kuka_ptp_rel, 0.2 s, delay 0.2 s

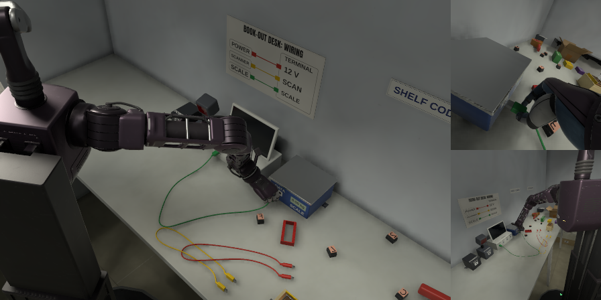R joints 62 66 -122 74 -131 61 -6, 333 -570 46, 25 -22 -94, -58 -81 4, 5, tips 13 28 104, 13 52 105, 6 38 53, -8 36 47, -18 35 43. Torso joints 848. Base. Camera -633 -558 1139, 73 12 -68, 17 -99 1

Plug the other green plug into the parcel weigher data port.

PTP_REL {A1 -0.04, A2 -0.31, A3 0.12, A4 -0.81, A5 0.40, A6 -0.25, A7 -0.57}
GRIP(0.0)
